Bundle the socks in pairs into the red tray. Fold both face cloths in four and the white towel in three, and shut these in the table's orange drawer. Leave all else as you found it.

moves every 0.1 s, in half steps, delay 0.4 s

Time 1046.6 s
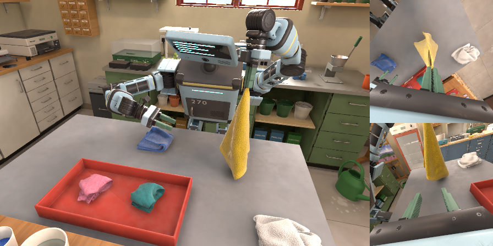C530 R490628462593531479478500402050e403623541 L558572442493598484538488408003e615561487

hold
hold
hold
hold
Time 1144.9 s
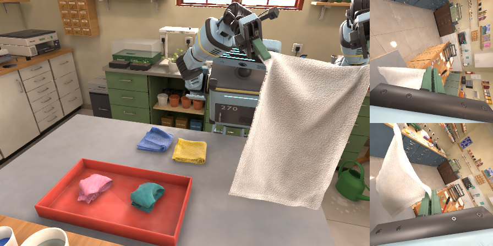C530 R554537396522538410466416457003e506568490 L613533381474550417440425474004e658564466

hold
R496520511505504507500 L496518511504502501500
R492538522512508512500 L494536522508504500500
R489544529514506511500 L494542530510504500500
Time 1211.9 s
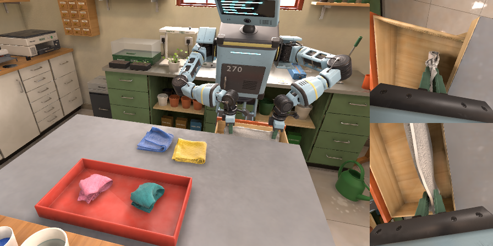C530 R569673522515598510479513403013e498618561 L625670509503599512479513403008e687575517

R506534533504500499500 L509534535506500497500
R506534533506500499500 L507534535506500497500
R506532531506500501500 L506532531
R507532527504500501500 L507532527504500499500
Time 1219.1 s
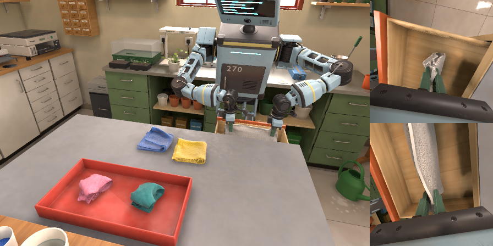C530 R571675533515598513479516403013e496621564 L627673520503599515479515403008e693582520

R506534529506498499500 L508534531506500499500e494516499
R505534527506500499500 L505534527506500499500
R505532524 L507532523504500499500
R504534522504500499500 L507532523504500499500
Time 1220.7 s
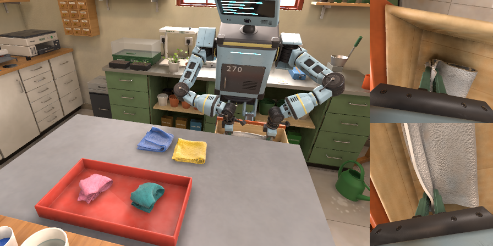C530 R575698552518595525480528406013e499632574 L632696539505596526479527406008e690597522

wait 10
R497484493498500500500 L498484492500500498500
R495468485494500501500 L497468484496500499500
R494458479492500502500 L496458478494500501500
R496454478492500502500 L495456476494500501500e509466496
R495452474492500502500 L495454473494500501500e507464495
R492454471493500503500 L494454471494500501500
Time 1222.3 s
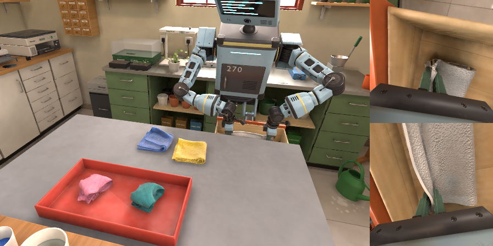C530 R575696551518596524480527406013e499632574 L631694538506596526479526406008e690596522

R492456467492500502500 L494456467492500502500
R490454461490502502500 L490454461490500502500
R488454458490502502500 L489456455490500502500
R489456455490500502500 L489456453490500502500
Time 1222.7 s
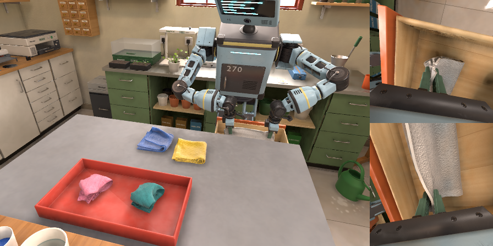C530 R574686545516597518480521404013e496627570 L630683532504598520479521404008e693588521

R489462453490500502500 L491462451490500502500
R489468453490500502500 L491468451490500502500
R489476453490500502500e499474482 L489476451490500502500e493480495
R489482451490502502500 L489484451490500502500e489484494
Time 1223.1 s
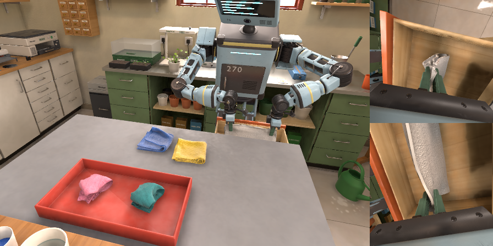C530 R572677537515598511479515403013e496623567 L628675525503599514479515403008e694584521

R489486451490502502500 L491488451490500502500
R489488451491500504500 L491490451490500502500
R491490455491500504500 L491492455490500502500
R491492463 L493494463492500502500
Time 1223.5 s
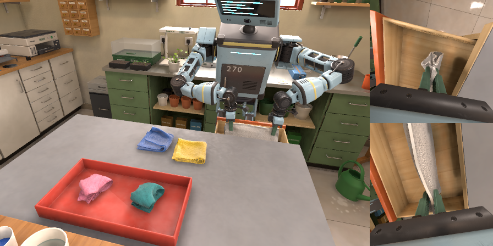C530 R570671527514599505479508403013e495618563 L626668514502600508479508403008e693579520

R494496479496502501500 L496496478
hold
R500500500
L500500500
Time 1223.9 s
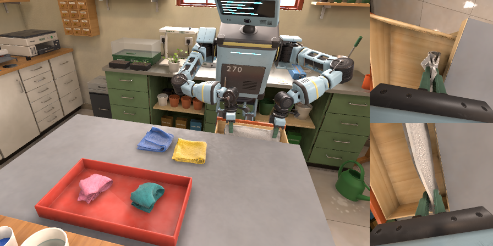C530 R567668516512599498478501402013e497614560 L624666504500600501479501402008e691578519

hold
hold
hold
R500512500 L500512500
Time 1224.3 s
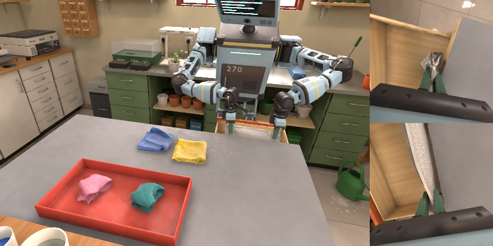C530 R567668515512599497478500403013e497614560 L623666503500600501479501402008e691578519

R500524500 L500524500
R500530502 L503530504
R501528506 L503528506498500500500
R503528518498500500500 L503526516
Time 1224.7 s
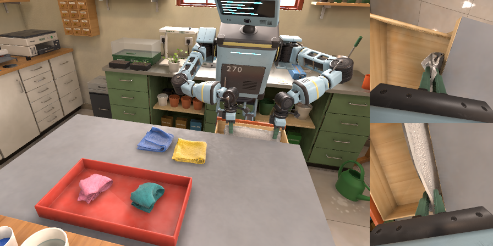C530 R567668515512599497478500403013e497614560 L623666503500600501479501402008e691578519

R505526527 L505526527496500501500
R506526531498500500500 L508526533e505508503
R506526531 L508526533496500501500
R506528531498500500500 L506528529
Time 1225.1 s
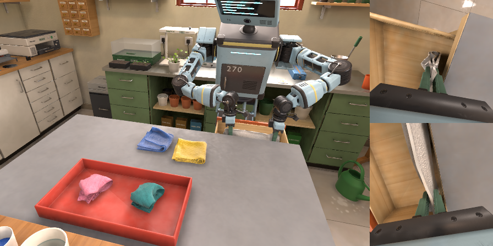C530 R568675517512599497478500403013e497618561 L624673504500600501479501402008e690582519

R506530529496500501500 L508530529496500501500
R507532527 L508530529
R507532527496500499500 L508532529496500501500
R505532527 L507532527
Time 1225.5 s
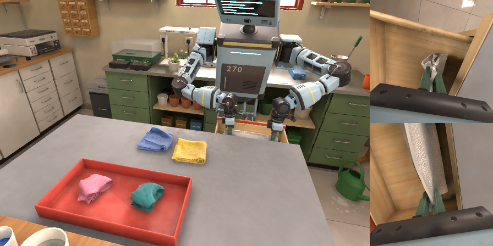C530 R569681524511599496478498402013e497621565 L625679511500600498479498402008e691584520

R505530526496500501500 L507530525496500501500
R505530524496500501500 L505528524496500501500
R504530522496502501500 L505528524496500501500
R504528520496502501500 L504528522496500501500
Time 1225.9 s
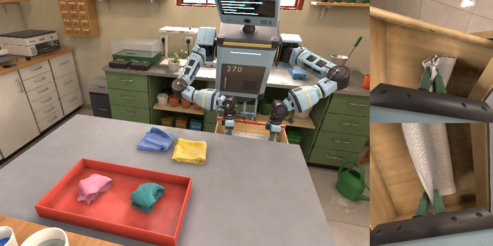C530 R570687529512599493478496403013e496625568 L627685517499600496479496402008e692588521

R503526518496500501500 L503528518494500501500
R504524520496500501500 L505524517e496516503
R504522520496500501500 L506522519496500501500e498512502
R503518518 L503518518
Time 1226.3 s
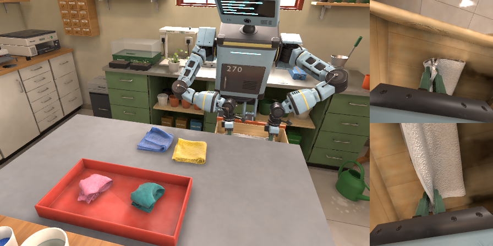C530 R571694534511599491477494403013e496628571 L628691522499600494479494402008e692593522

R503518518498500502500 L503518518
R503516516 L505516517498502500500
R505512513498500502500 L505512515
L503508507498500500500
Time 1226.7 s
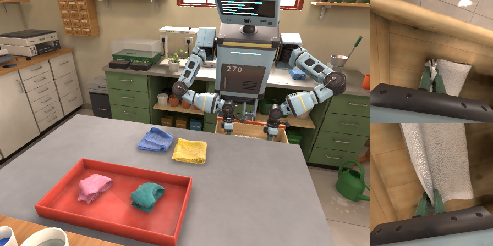C530 R572699539511599488478491403013e497632575 L628697526498600491479491403008e692597523

R501502504
hold
hold
hold
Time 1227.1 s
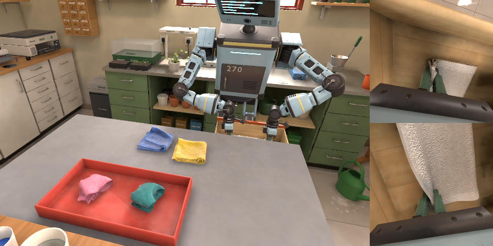C530 R573701541509599487478489403013e497633576 L629699529498600490478490403008e692599524

hold
R500500500500500500508 L500500500500500500510
R500500500500500500512 L500498500500500500514
R500498500 L500496500
R500496500500500500510 L500496500498500500510
R500492500 L500494500
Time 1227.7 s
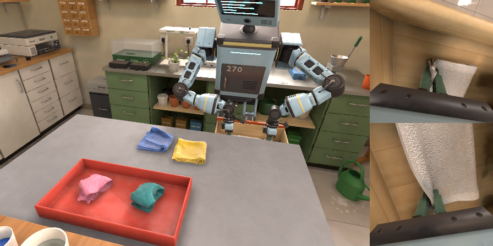C530 R573701541509599487478489403013e497633576 L629699529498599490478490403009e692600524

R500488500502500500506 L500490500500500500507
R500476498504500499500e495486487 L499476496504500499500
R499460496508500498504 L499460494508500498504
R499446494508500498500 L499446494508500498500
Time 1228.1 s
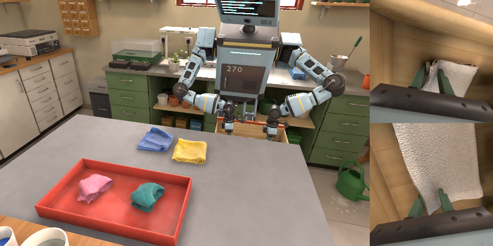C530 R573700542509599487478489403035e497633576 L629698529498599490478489403032e693599524

R499438494506500499503 L501440494507502497500
R494428491502502500500 L505432493507508497500e511448496
R492420489500506500500 L509426492507514497503e518442499
R489422486498508500500 L515430491506520499500e521442504
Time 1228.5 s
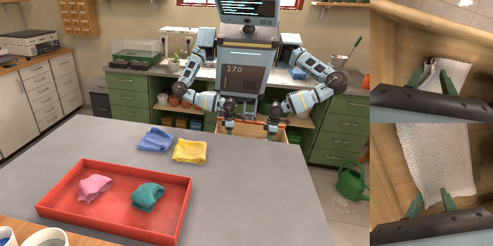C530 R573694541510599491477493403045e496631573 L629692528498600493478493403043e694596523

R489432486498508500500 L515440493506522499500e524454508
R492456489498506498500 L511462496504516499500
R497486496500502500503
hold
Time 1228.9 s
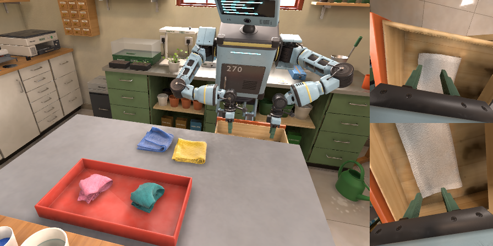C530 R572678539510599492475495403048e494625570 L630677527500600498471498404046e697585523

R500500500500500500500
hold
hold
R500502500
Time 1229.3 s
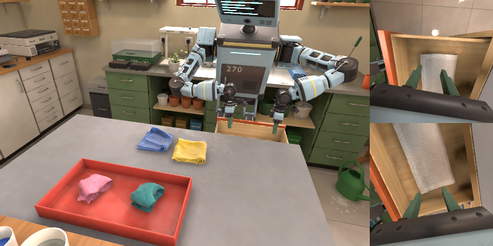C530 R570671537510599491472494404051e492622568 L633670526500600500462500408046e700579524

hold
hold
hold
hold
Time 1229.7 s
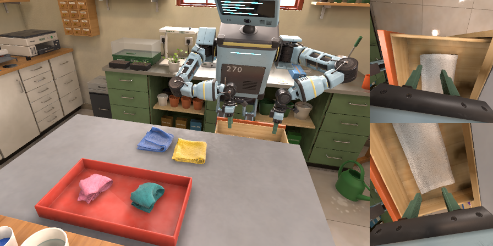C530 R570671537510599490471494404051e492622568 L632670526500600500462500407046e700579524

L498498500
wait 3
R492478489498508500500 L508486498500510500500
R484458479498516500503 L517472495498520502500
R476448470496522501500 L523466493499524504500
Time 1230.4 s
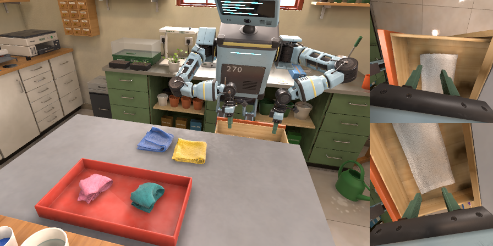C530 R570671537510599490471494404051e492622568 L632670526500600500462500407046e700579524

R473452466496526501500 L524470495499526504500
R470454461496530499500 L524472495499528506500
R465456456496534499500 L525476493500528508500e550492539
R463460454496536499500 L527478495498528509500e554506547
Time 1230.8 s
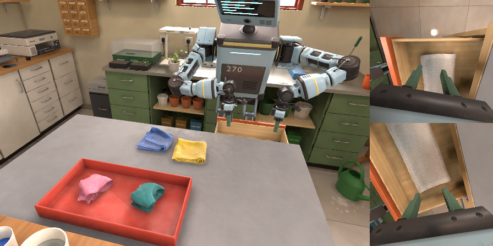C530 R568665534509599488464492407054e492620567 L635666526499600499454499411046e703577526

R463464454494538501500 L527480495496528509500e552508549
R462470452494538499500 L527482495496528509500e546506548
R464474450494538499500 L525482493496528509500
R464482450494536499500 L525484493496528509500
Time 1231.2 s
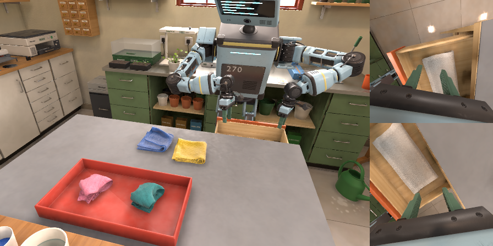C530 R561655525506598483443490418054e489616566 L640661525493600499437495423046e712574532

R464486450494534499500e495486495 L525486493496528509500
R463492448491534498500 L524486495496528509500
R465494446491534498500 L522488496494528509500
R465498444492534500500 L522488496494528509500
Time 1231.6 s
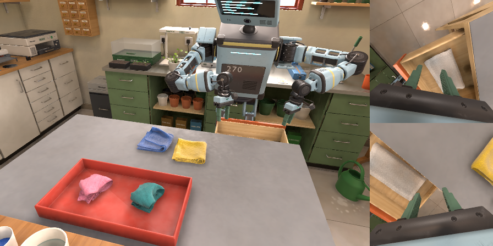C530 R552649513500597478421487440054e488613564 L646656523485599498421487440046e724575545

R462496440492534500500 L522488496491530508500
R462496438492536500500 L522488498491530508500
R462496438492536500500 L520490500492530510500
R464498438490534500500 L520492500492528510500
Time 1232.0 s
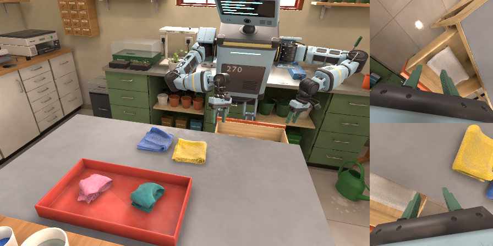C530 R544647502495596473408485463054e488611563 L651653522478598497411479459046e730576555

R464498438490532500500 L520492500490528510500
R464498442490530500500 L520492498489526508500
R467498445490530500500 L518492499491524508500
R472498450490526500500e514488487 L516494499491522508500
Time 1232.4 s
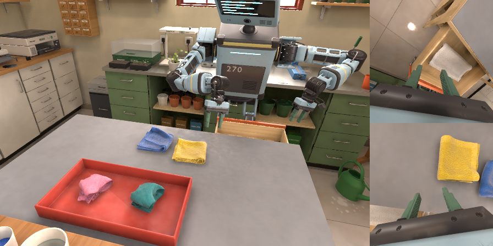C530 R537647490488595470402484486054e490610561 L655651522472596496407472478046e733577562

R476498460491522498500 L514494499493518505500
R485498476494512499500 L508496500496510503500
R495500493498504500500 L502498500498504500500
L500500500
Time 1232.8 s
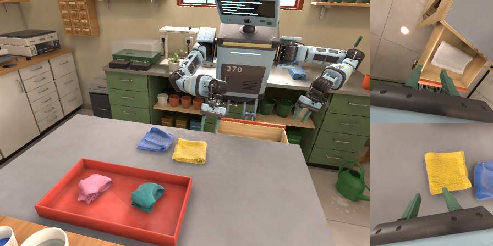C530 R529647477480592466402484512054e495608557 L660649522464593495407464500046e737578572

hold
R500502498500500500503
R493516487498500500500
R487530474496500503500
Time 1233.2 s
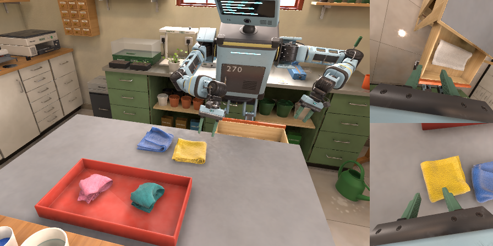C530 R527646474479591465403484518054e496607556 L661649522463593495407463505046e737578574

R482540469496500503500
R479542467496500503500
R485538474
R490532481
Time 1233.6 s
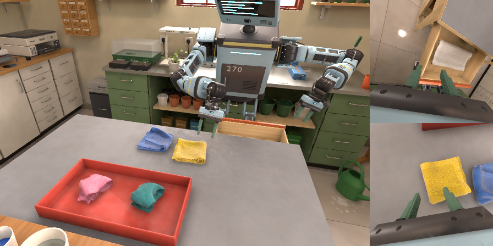C530 R526649472479591464403484518057e497607556 L661649522463593495407463505046e737578574

R491526487
R494526491
R497522493
R497520493
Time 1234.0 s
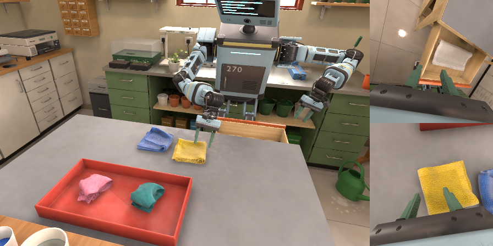C530 R522657466477590463403483518057e500609555 L661649522463593495407463505046e737578574

R497516493
R499514496
R500508498
hold
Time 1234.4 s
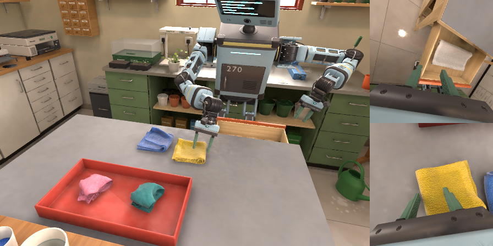C530 R521662464477590463403483518057e502611555 L661649522463593495407463505046e737578574

hold
R500504500
R500508500
hold
